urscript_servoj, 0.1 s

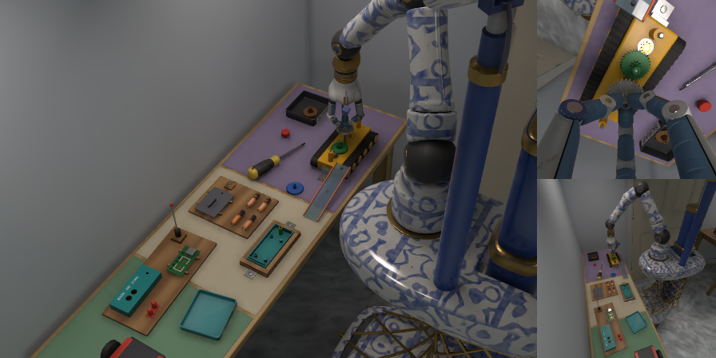R joints 61 31 30 117 -25 38 -14, 389 -237 876, 0 0 -100, 100 0 0, 5, tips 0 -12 146, 9 4 146, -8 4 146. Torso joints 529. Base. Camera -288 1042 2102, 42 -57 -70, -84 -55 -6
servoj([1.0562, 0.5401, 0.5217, 2.0435, -0.4336, 0.6643, -0.2455])
rq_move(246)
set_thumb([0.000, -0.012, 0.146])
set_index([0.009, 0.004, 0.146])
set_middle([-0.008, 0.004, 0.146])
set_torso([0.529])
set_base([0.000, 0.000, 0.0000])

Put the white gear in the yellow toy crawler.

servoj([1.0518, 0.5543, 0.5149, 2.0439, -0.4393, 0.6513, -0.2432])
rq_move(255)
set_thumb([0.000, -0.001, 0.140])
set_index([0.000, -0.004, 0.139])
set_middle([0.001, -0.005, 0.140])
